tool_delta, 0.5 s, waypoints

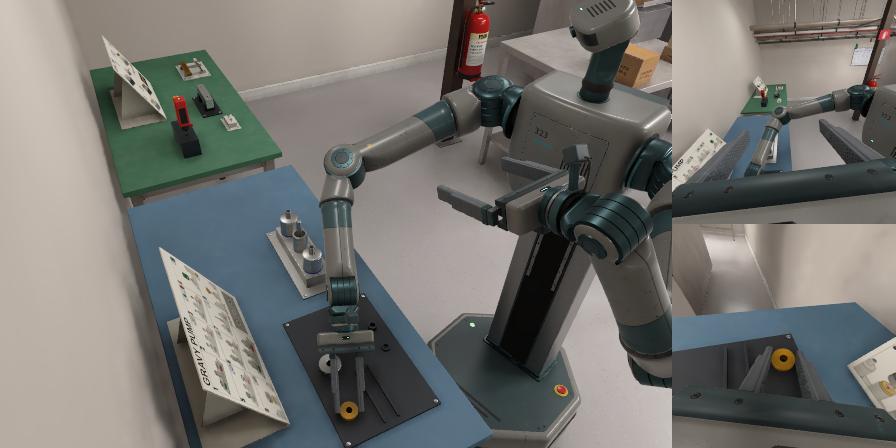R 22 1047 582, 5 60 -80, -100 0 -6, 42. L 239 499 696, -43 31 85, 88 -9 47, 128. Base. Camera 1076, 0 65 76, 100 1 0

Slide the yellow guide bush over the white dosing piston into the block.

R512502480499500501490 L500500500500500500500 B500500500
